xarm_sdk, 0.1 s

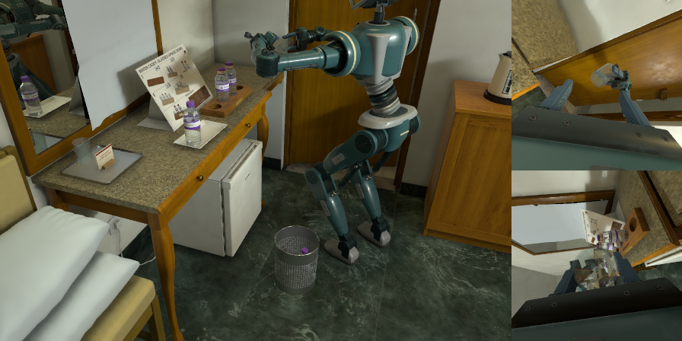R 553 32 995, 25 96 -13, 11 -16 -98, 60. L 480 196 1029, 51 -80 -31, -34 -52 78, 85. Base. Camera -1047 1557 1580, 66 -54 -53, -64 -77 0
right.set_servo_cartesian([553.2, 31.7, 995.5, -97.4, -8.3, -13.5])
right.set_gripper_position(464)
left.set_servo_cartesian([479.8, 196.2, 1029.3, 112.0, -32.9, 20.1])
left.set_gripper_position(653)
base.move(0.0, 0.0, 0.0)

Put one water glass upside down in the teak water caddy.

right.set_servo_cartesian([538.5, 74.6, 995.8, -83.7, 3.3, -15.0])
right.set_gripper_position(401)
left.set_servo_cartesian([474.4, 182.8, 1029.7, 107.4, -31.3, 22.5])
base.move(-0.2, 0.0, 0.0)
